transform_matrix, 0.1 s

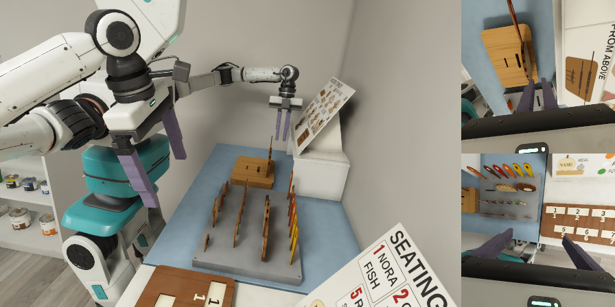R 314 -294 281, 17 25 -95, 3 -97 -25, 128. L 503 364 169, 1 -20 -98, 100 7 0, 18. Base. Camera 529 -724 531, -19 90 -39, 97 24 7
right matrix: 0.985 0.025 0.169 0.314 -0.019 -0.967 0.254 -0.294 0.170 -0.253 -0.952 0.281; gripper: 0.128
left matrix: -0.065 0.998 0.014 0.503 0.978 0.066 -0.195 0.364 -0.196 0.001 -0.981 0.169; gripper: 0.018
base: 0.000 0.000 0.000

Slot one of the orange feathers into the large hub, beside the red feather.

right matrix: 0.985 0.026 0.169 0.314 -0.019 -0.967 0.255 -0.294 0.170 -0.254 -0.952 0.280
left matrix: -0.066 0.998 0.005 0.523 0.995 0.066 -0.068 0.319 -0.069 0.000 -0.998 0.174
